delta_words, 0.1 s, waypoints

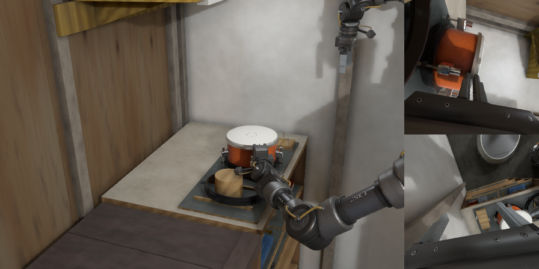R 541 446 1678, 0 100 0, -47 0 -89, 110. L 177 701 1490, -4 1 100, 0 -100 1, 8. Camera 821, -1 39 92, 100 3 0

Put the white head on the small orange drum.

R right 0 L right 0 tipaway 0 open 10
